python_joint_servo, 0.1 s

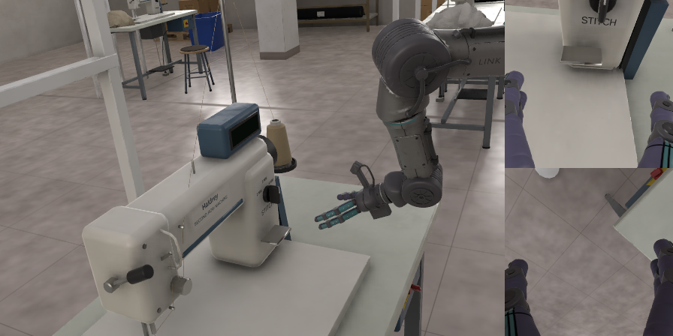R joints 140 -3 47 84 -28 -67 -38, 326 8 1130, 0 0 -100, 0 100 0, 83, tips 0 -50 96, 8 49 97, -8 49 97. L joints 133 74 -28 119 159 -74 -111, 226 472 927, 64 63 -44, 69 -72 0, 83, tips 0 50 96, 8 -49 97, -8 -49 97. Torso joints 413. Camera -504 793 1371, 89 -22 -40, -29 -95 -11
right.servo_j([2.451, -0.053, 0.812, 1.474, -0.492, -1.167, -0.661])
right.gripper.move(0.083)
right.move_thumb(0.000, -0.050, 0.096)
right.move_index(0.008, 0.049, 0.097)
right.move_middle(-0.008, 0.049, 0.097)
left.servo_j([2.315, 1.290, -0.482, 2.069, 2.768, -1.286, -1.945])
left.gripper.move(0.083)
left.move_thumb(0.000, 0.050, 0.096)
left.move_index(0.008, -0.049, 0.097)
left.move_middle(-0.008, -0.049, 0.097)
torso.move(0.413)

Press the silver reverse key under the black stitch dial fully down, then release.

finish()
